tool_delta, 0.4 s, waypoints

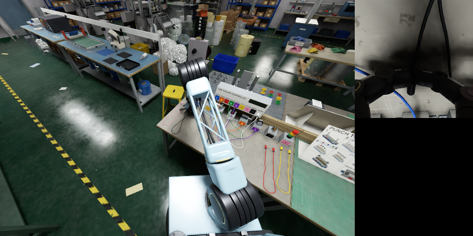R 141 886 822, 9 98 20, -77 -6 64, 0, tips 0 -14 157, 30 116 164, 0 9 160, -30 116 164. Base. Camera 901, 0 76 65, 100 0 0

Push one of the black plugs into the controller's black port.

R522450442500500500500t500503499i500490507m500495497r500490507
